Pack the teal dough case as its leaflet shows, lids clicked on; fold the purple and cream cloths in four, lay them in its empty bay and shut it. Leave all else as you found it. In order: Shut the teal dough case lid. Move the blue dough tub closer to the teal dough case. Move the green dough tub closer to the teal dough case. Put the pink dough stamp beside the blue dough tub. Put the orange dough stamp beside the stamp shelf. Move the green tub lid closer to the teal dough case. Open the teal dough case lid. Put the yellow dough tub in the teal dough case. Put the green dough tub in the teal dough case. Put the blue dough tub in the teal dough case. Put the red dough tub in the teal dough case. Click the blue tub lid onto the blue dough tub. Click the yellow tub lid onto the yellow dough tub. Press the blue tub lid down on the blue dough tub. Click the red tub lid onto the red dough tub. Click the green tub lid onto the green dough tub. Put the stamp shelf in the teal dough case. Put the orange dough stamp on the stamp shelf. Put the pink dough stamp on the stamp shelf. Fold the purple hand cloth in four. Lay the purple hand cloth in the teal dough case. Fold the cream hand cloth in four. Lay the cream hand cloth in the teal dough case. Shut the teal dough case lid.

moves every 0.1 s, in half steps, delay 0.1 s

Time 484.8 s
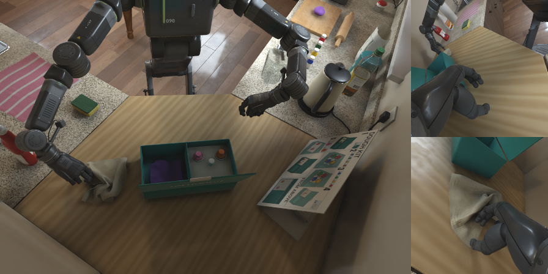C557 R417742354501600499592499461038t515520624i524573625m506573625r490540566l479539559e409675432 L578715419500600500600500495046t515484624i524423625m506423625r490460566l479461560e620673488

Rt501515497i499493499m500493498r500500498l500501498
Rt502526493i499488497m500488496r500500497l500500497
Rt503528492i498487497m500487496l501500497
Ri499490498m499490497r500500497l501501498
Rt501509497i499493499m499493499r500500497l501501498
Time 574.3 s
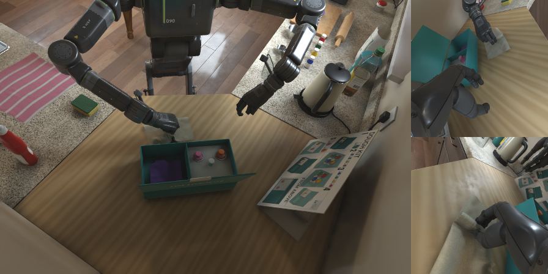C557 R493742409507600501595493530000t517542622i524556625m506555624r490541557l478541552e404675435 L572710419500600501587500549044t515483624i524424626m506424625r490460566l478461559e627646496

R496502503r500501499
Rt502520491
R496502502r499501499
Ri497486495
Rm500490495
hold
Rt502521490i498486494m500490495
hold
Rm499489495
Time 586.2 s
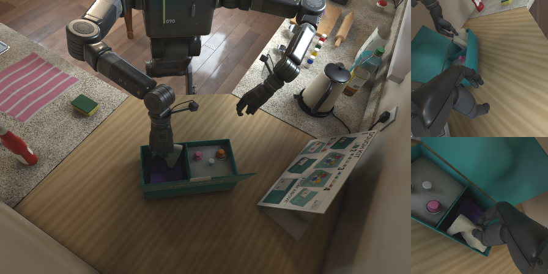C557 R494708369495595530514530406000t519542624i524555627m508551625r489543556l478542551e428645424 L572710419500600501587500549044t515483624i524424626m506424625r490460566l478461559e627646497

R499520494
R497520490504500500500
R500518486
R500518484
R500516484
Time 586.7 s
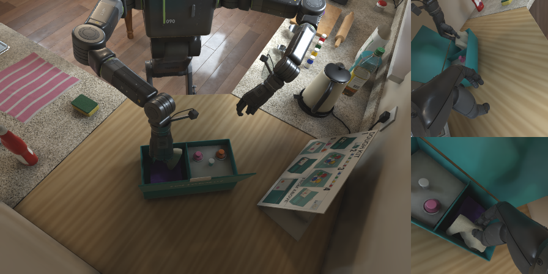C557 R494713367495594534514535407000t519542624i524555627m508551625r489543556l478542551e432649423 L572710419500600501587500549044t515483624i524424626m506424625r490460566l478461559e627646496

R500514484494500497500
R500516486492500497500
R500516486490500499500
R500516486490500499500e508502499
R500516486488500499500e504504498
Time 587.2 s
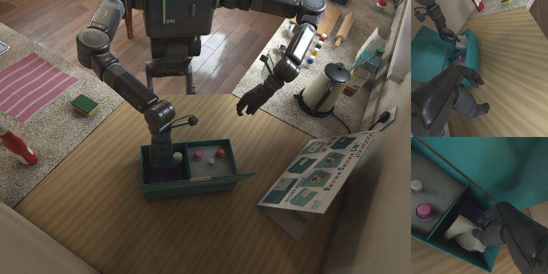C557 R495717362496595531514531406000t519542624i524555627m508551625r489543556l478542551e434652423 L572710419500600501587500549044t515483624i524424626m506424625r490460566l478461559e627646497

R498516486488502499500e500506500
R499516488488502499500
R499516488486500496500
R499520488484500498500
R497518488484500498500
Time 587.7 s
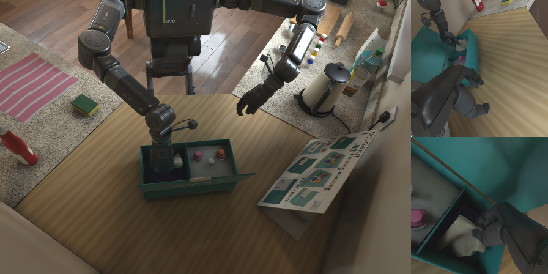C557 R495722358497598522514522403000t519542624i524555627m508551625r489543556l478542551e434653423 L572710419500600501587500549044t515483624i524424626m506424625r490460566l478461559e627646497

R499518488482500498500
R499518490482500496500
R499518490482500496500
R499518492482500496500
R499518492484500498500
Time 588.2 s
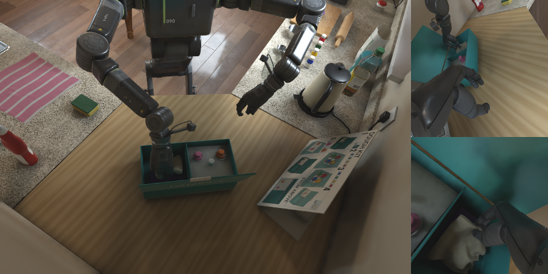C557 R496727355499600508514508401000t519542624i524555627m508550625r489543556l478542551e432655423 L572710419500600501587500549044t515483624i524424626m506424625r490460566l478461559e627646497

R499516494486500498500
R498512496488500499500
R500506498
R498504500494500499500
Re502496500
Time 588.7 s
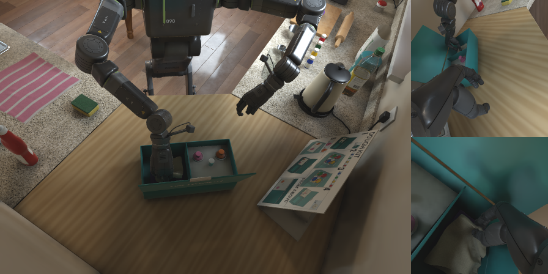C557 R496730352500600498515498401000t519542624i524555627m508550625r489543556l478542551e431658423 L572710419500600501587500549044t515483624i524424626m506424625r490460566l478461559e627646497

hold
hold
hold
R498498500
R498500498496500500500
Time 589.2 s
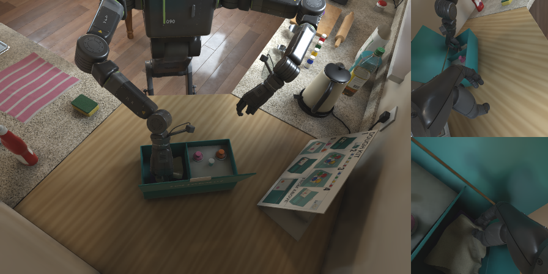C557 R496731352500600496515496401000t519542624i524555627m508550625r489543556l478542551e431657423 L572710419500600501587500549044t515483624i524424626m506424625r490460566l478461559e627646497

R498502498494500497500
R498502498492500497500
R498502498494502499500
R498502498494502499500
R498502498494500499500
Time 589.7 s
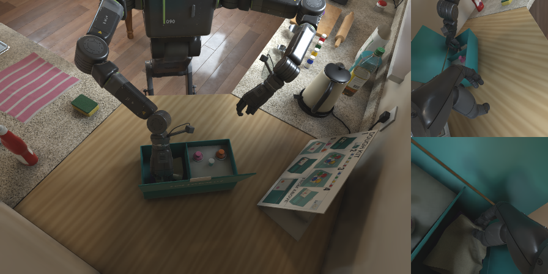C557 R496732351501600492514492401000t519542624i524555627m508550624r489543556l478542551e431658423 L572710419500600501587500549044t515483624i524424626m506424625r490460566l478461559e627646497

R498502498492500499500
hold
hold
hold
R498496504
R497496506t498519492i497486495m497492496r500499502l500499501
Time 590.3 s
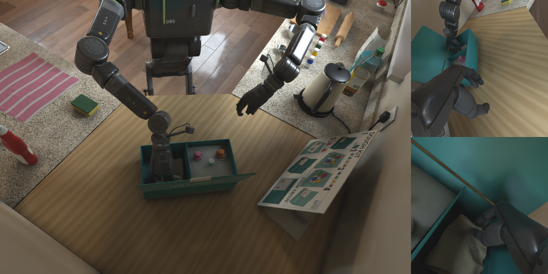C557 R496732350502599488514488402000t519542624i524555627m508550624r489543556l478542551e431659423 L572710419500600501587500549044t515483624i524424626m506424625r490460566l478461559e627646497

R497494508t497503498i499498498m498503499r500499504l501498505
R497494508t496498501i499500499m499505501r501498508l501497506
R497494508t496490501i499507499m500511501r500499505l501498506
R497494508t496493501i499503499m500507501
R497496510t498490500i499508499m500508500r500500502
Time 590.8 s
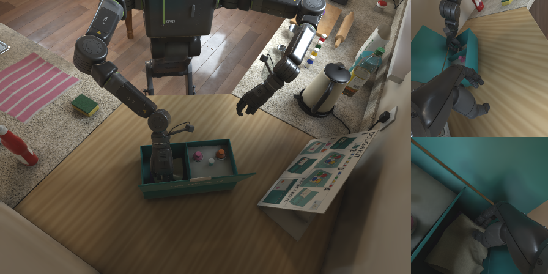C557 R496731352502599488514488402007t516536624i524558626m506558625r490541563l479539558e430659423 L572710419500600501587500549044t515483624i524424626m506424625r490460566l478461559e627646497

R497494508t500491500i500509500m500509500l500500502
Rm500507500r500500502
R498494504r500500502
R498496504t500499500i500501500
R498494502
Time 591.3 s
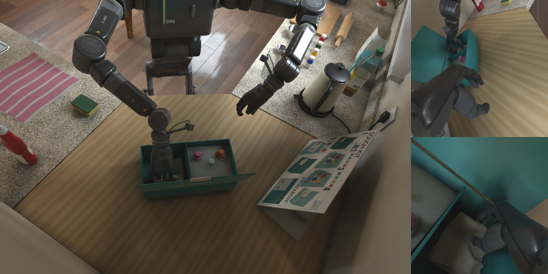C557 R496731353502599488514488402026t515526624i524568625m506567625r490541565l478539560e429658424 L572710419500600501587500549044t515483624i524424626m506424625r490460566l478461559e627646497

hold
hold
hold
R498494502
R498488500
R498480500498500498500
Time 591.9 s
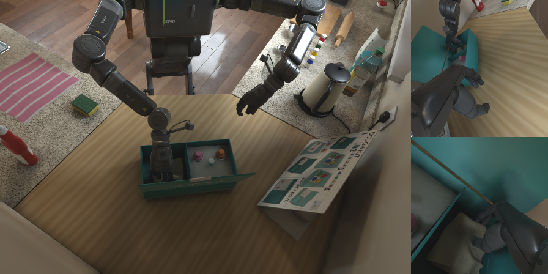C557 R496730353502599488514488402026t515526624i524567625m506568625r490541566l478539560e429658424 L572710419500600501587500549044t515483624i524424626m506424625r490460566l478461559e627646497

R498474500496500498500
R498470500494500499500
R498466500e496478502
R496464500
R496462500502500500500
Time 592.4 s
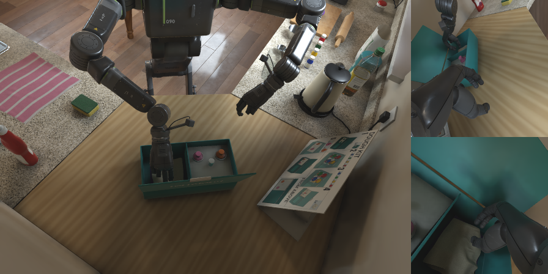C557 R496724352502599485514485402026t515526624i524567625m506568625r490541566l478539560e427655424 L572710419500600501587500549044t515483624i524424626m506424625r490460566l478461559e627646497

R494464501506498501500
R492462501506498501500
R490462501506500501500
R490464503506500501500
R490466503508500501500
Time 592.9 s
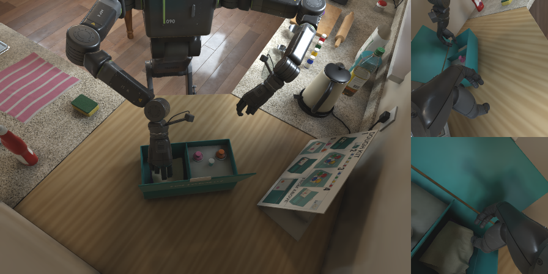C557 R495716352502599489515489402026t515526624i524567625m506568625r490541566l478539560e426650424 L572710419500600501587500549044t515483624i524424626m506424625r490460566l478461559e627646497

R490466501508500501500t500498500i500502500m500502500
R488468501506500501500
R484468502506500501500t500497500i500502500m500502500e494480503
R480468502i500502500m500502500e492480503
R477470503504500500500t500498500i500502500m500502500
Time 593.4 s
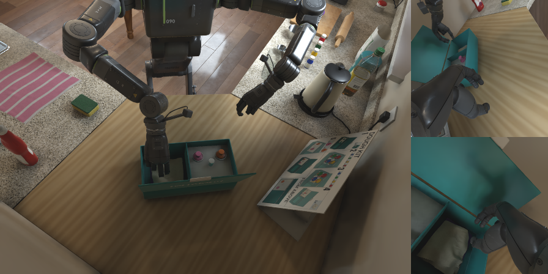C557 R492708352501600495515495401031t515524624i524570625m506570625r490541566l478539560e424646425 L572710419500600501587500549044t515483624i524424626m506424625r490460566l478461559e627646497

R475474503506500501500t500497500i500503500m500503500
R473472503506500501500
R473476503t500497500i500502500m500502500
R475478503504500500500i500502500m500502500
R481484504
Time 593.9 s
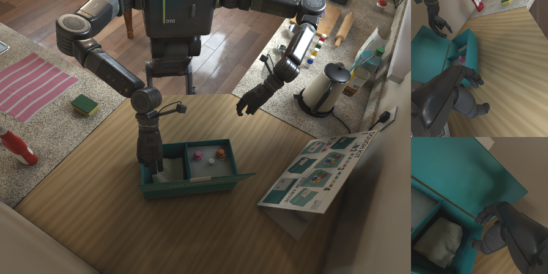C557 R487703352500600498515498401038t515520624i524573625m506573625r490541566l478539560e421643426 L572710419500600501587500549044t515483624i524424626m506424625r490460566l478461559e627646496

R486488502
hold
hold
R498496502
hold
hold
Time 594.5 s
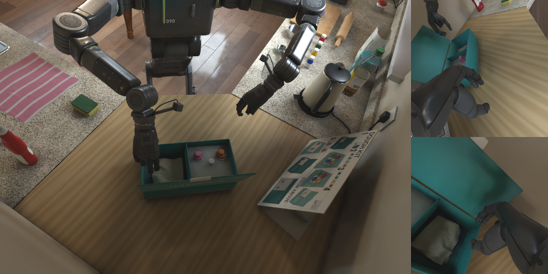C557 R484701353500600500515500401040t515520624i524574625m506574625r490541566l478539560e419642427 L572710419500600501587500549044t515483624i524424626m506424625r490460566l478461559e627646496

R500502502i500499500m500499500
R504506502498500500500t500502500i500497500m500497500
R508512503496500500500t501505500i500498500m500498500l501500499
R510516501492500499500t501513498i499495499m500495499r500500498l501501498
R510522501490500499500t500503500i500497500m500497500r500499500l501500500
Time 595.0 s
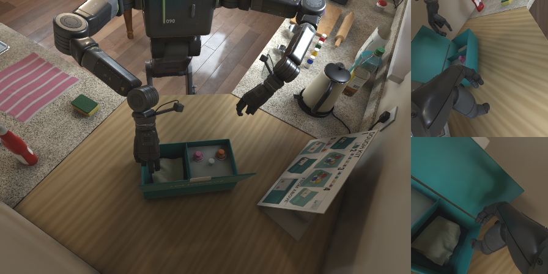C557 R485702352500600499515499401036t515522624i524572625m506572625r490541566l478539560e419643427 L572710419500600501587500549044t515483624i524424626m506424625r490460566l478461559e627646496

R512524499488502497500t500505499i500496499m500496499r500500499l500500499
R512524499490502497500t500498501i500500501m500499501r500500501l500500501
R512526499490500499500t500502501i500496501m500496501e508510497
R510526499488500499500e508508497
R508526499488500499500t500504500i500494500m500495500
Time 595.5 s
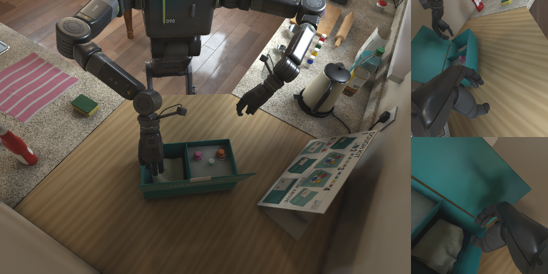C557 R488708352502600491514491401026t515528624i524568626m506568626r490540566l479539559e420646426 L572710419500600501587500549044t515483624i524424626m506424625r490460566l478461559e627646496

R508526499490500499500t500505499i500496499m500497499
R506526499490500499500t501512497i499493498m500494498r500500498l500500498
R506528499492500499500t500501500i500498500m500499500r500500501l501500500
R506528499492500497500t500506498i500496499m500496499r500500499l500500499
R506528499494500497500t499496502i500500501m500500501r500500501l500500501
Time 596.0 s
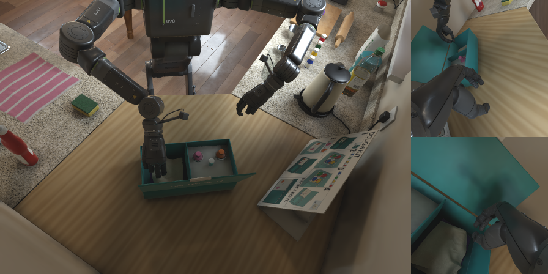C557 R490715351502598482514482403008t516537623i523560625m506561624r490540565l479539559e422649425 L572710419500600501587500549044t515483624i524424626m506424625r490460566l478461559e627646496

R504526497494500499500t500501500i500499500m500499500
R502528496494500499500t501509497i499495498m500495498r500500498l500500499
R502528496494500499500t500499500i500499500m500499500r500500501l500500501
R502528496494500499500t500504499i500498500m500498500r500500499l500500499
R502526496494500499500t499495502i501502501m500501501r500500501l500500501
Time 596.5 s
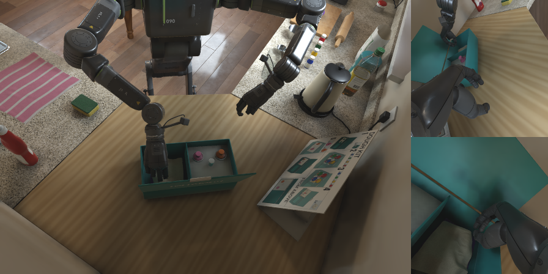C557 R492722349503598478514478403001t516541622i523556624m506557624r490540565l478539559e423655425 L572710419500600501587500549044t515483624i524424626m506424625r490460566l478461559e627646496

R500528498494500499500t500499500i501500500e508520499
R498528498t501508498i499496499m500496499r500500498l501500498e508518499
R498526498t500499500i499500500m500501500r500500501l501500500e510512499
R498524498t500507498i499497499m500497499r500500499l501500499
R498516500t499495502i501502501m500501501r500500502l500500501
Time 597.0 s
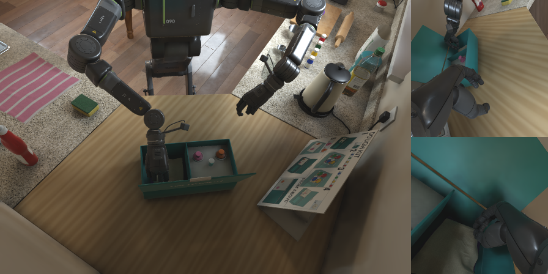C557 R492729348504597475514474404000t516542622i523555624m506556624r490540564l479539558e425659424 L572710419500600501587500549044t515483624i524424626m506424625r490460566l478461559e627646497

R498512500t500504499i500498499m500497499r499500500
R498504502t501512495i499494498m500493497r500500497l500501498
Rt500496501i500501501m500501501r500500501l500500501
Rt500494502i501504501
Rt500499501i500501500m500501501r500500501l500500501
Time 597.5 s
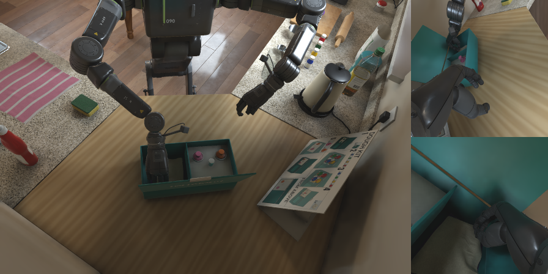C557 R493732348504597475514474404000t515544622i523554624m506553623r490540564l479539558e426661424 L572710419500600501587500549044t515483624i524424626m506424625r490460566l478461559e627646496

Rt501508498i499497499m500496499r500500497l501500497
Ri499496499m500496498
Rt500505499r500500497l501501497
Rt500501500m500499500r500500497l501500498
Rt500498500i501500500m500500501l500500498
R498500502t500498500r500501498l500501498
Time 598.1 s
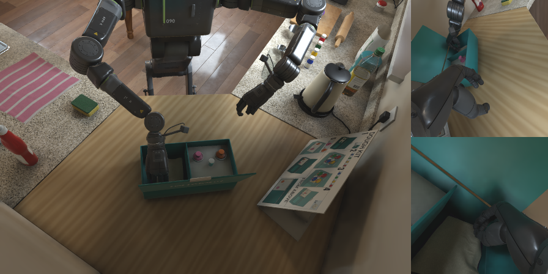C557 R493732348504597475514474404000t516544623i523554624m506553624r490540561l479540555e426661424 L572710419500600501587500549044t515483624i524424626m506424625r490460566l478461559e627646496

R498504502m500501500l500501499
R498506502t499494502i500502501m500503501r500501504l500499505
R498508502
R498508502
R498510502m500501500r500500502
